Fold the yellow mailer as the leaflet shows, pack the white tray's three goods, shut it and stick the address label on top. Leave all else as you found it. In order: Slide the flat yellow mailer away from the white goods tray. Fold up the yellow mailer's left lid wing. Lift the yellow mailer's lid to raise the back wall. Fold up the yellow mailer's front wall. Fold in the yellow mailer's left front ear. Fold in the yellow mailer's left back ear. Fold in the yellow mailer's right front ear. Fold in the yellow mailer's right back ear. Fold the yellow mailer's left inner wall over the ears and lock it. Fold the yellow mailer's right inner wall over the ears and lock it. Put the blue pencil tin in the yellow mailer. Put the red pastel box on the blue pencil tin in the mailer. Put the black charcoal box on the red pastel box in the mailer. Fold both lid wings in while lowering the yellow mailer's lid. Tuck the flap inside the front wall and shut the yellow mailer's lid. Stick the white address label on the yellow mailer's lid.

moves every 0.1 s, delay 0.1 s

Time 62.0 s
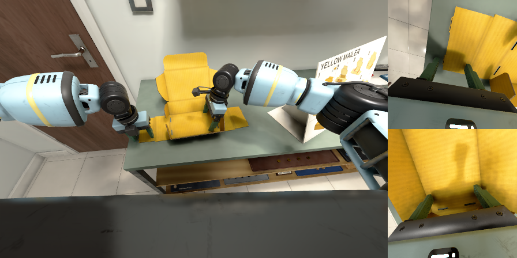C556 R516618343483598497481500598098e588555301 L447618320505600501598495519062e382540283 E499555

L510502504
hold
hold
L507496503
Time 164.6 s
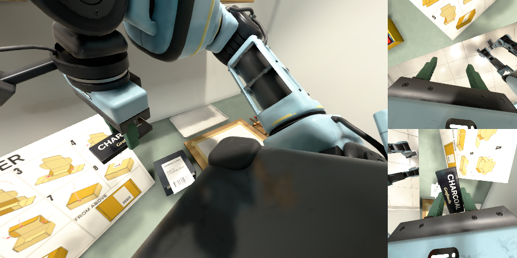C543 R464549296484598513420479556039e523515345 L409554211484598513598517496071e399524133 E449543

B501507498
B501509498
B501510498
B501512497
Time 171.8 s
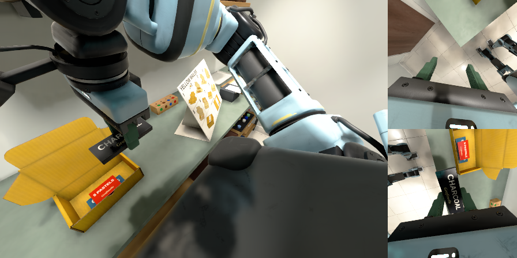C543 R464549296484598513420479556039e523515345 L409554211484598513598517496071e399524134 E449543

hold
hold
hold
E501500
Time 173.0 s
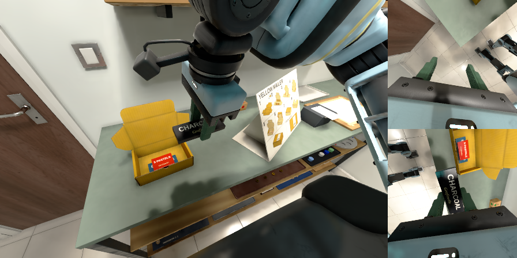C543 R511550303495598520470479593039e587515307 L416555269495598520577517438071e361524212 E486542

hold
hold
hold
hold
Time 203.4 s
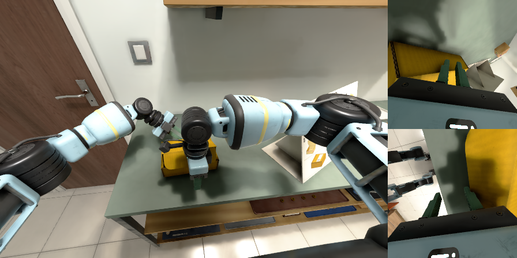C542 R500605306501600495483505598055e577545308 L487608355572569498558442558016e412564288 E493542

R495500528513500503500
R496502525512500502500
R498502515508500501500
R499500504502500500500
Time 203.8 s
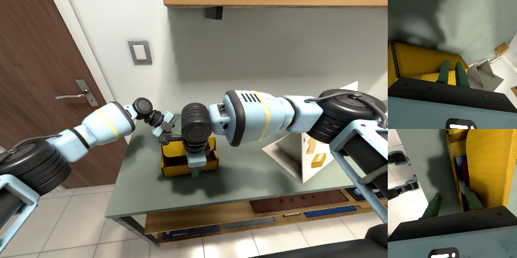C542 R499604317498599513483487598055e576543308 L487608355572569498558442558016e412564288 E493542

R502496485496500499500
R505490469492500499500e503493499
R507484462491500499500
R507479463492500499500
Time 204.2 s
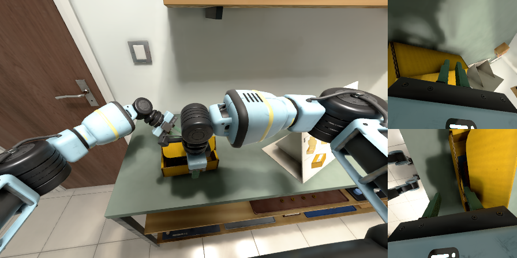C542 R500601309499600507483493598056e578541307 L488608355572569498558442558016e412564288 E493542

R505471473
R503463485
R501458497500500499500
R499460508501500500500
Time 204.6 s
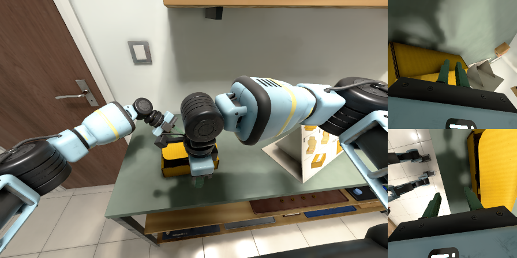C542 R502588299499600502483498599056e578534306 L488608355572569498558442558016e412564288 E493542

R496473523502500500500e497485498
R494488536e494494500
R493497542501500500500e493499501
R493499540
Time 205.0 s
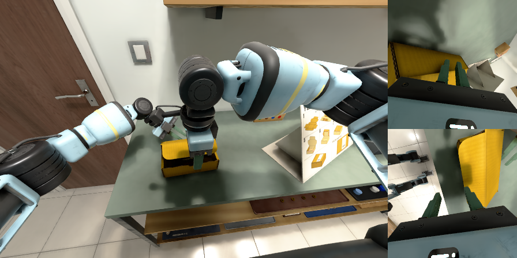C542 R500577311500600504483496599056e576530306 L488608354572569498558442558016e412564288 E493542

R496500524
R499501509501500500500
hold
hold
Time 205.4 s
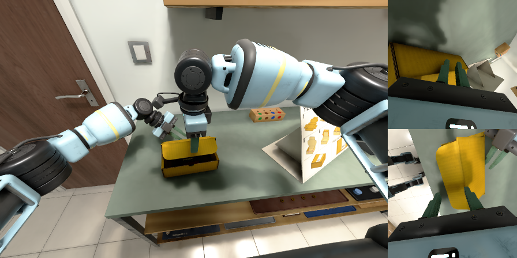C542 R498578319499600505483495598056e575531306 L488608355572569497558442558016e412564288 E493542

R499509511
R499517522499499500500
R499520520
R499518512
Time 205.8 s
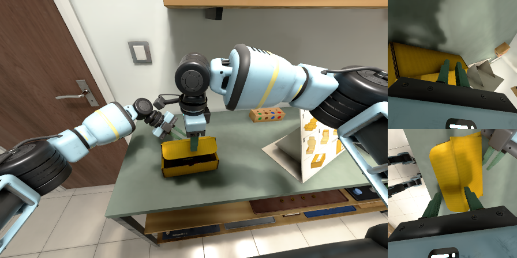C542 R498582325499600504482496598056e574534307 L488608355572569498558442558016e412564288 E493542

R499517507505500501500
R499515505509500502500
R500514506
R499514507499500500500
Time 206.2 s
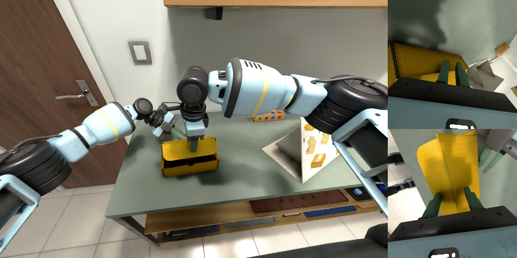C542 R498589328498599511482488598056e575538308 L487608355572569498558442558016e412564288 E493542

R499514509493500498500
R498514508491500498500
R499515506493500499500
R499515503e497505501
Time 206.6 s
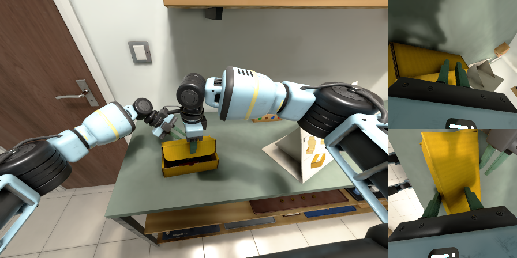C542 R497595331500600501482499598057e571542308 L487608355572569498558442558016e412564288 E493542

R500515499504500501500
R500514497510501502500
R501515496512501502500
R501515496512500502500
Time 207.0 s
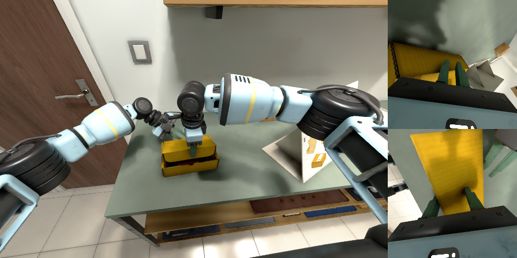C542 R497600330498600510482490598057e574542308 L487608355572569498558442558016e412564288 E493542

R501511497507500501500
hold
hold
hold
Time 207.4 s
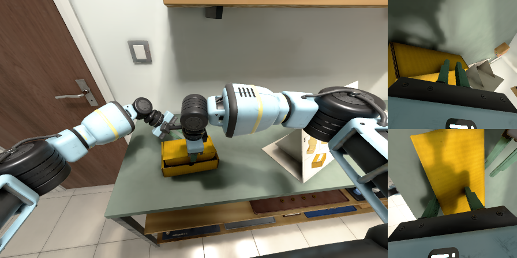C542 R498602329497598520482480596057e575542308 L487608355572569498558442558016e412564288 E493542

R501502495496500500538
R502502490494500500500
R502501487493500499500
R502501488494500499500
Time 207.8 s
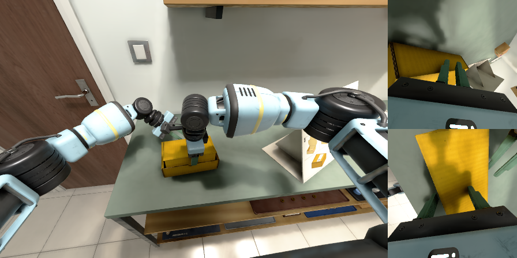C542 R498603326498599514482486597086e576543308 L488608354572569498558442558016e412564288 E493542

R501506491496500499500
R501512494
R501516496
R501514498
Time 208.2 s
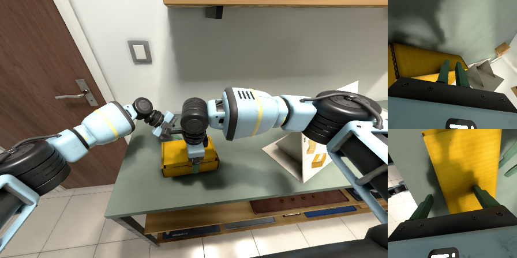C542 R498606323498599511482489598096e576545308 L488608354572569498558442558016e412564288 E493542

R501510498
R501503499
R501493499497500500500
R501482499496500500500e499488500
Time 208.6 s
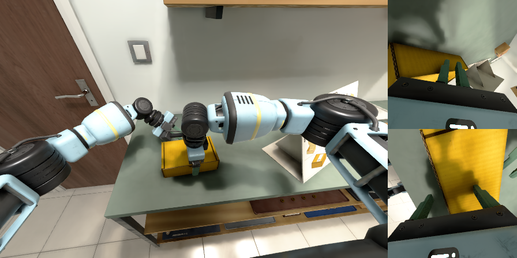C542 R499607323498599510482490598095e576546308 L488608354572569498558442558016e412564288 E493542

R500475500496500499500
R500476499496500499500
R499485499
hold
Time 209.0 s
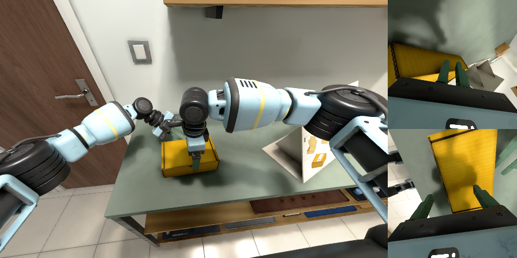C542 R499598323499600505482495598095e575541308 L488608354572569498558442558016e412564288 E493542

hold
hold
R510477507506501500460 L483483501501502501524e489487498
R522454513514502501460 L465467501504504502500e477478496
R531445518520503502460 L453463493510510506500e467475490
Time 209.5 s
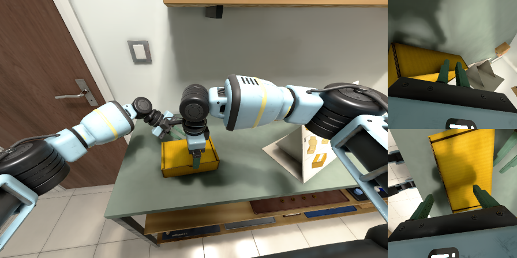C543 R502591325499599511483489598081e580535306 L483603354571570497559442556030e407559286 E493542

R535451519522504502500 L452472482514517510500e464478486
R540454520522504502500 L452476480517521512500e465478484
R544457517520503501500 L456480480518524512500e470480484
R549460514518502501500 L468483487517529511500
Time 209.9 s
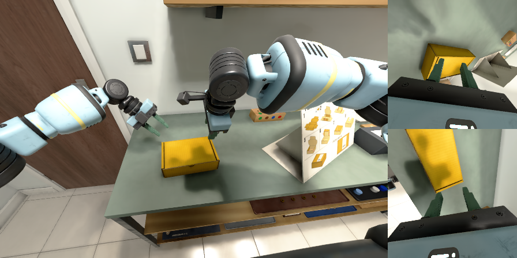C542 R518570333497591542489458590049e598525298 L462591348560580497578443526040e392550280 E493542

R553466509515502501500 L481489495514532511500
R557473505512502501500 L491493501512534511500
R559477503509502501500e550504460 L495494504511535511500
R559479501508501501500 L497496505511535511500
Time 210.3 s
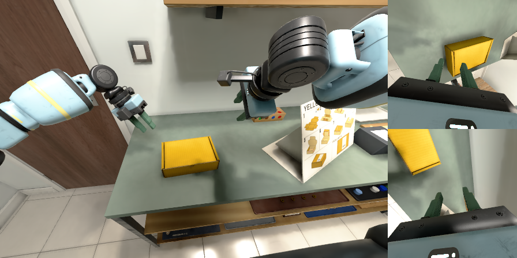C542 R541556336497580560492440579049e619526283 L454586346543590491586456474040e397545283 E493542

R559480499508501501500 L498495506511535510500
R560480498508501501500 L499496507510535510500e523487510
R560480499508501501500 L500496509510535510500e522486508
R561480499508501501500 L500496509510535510500
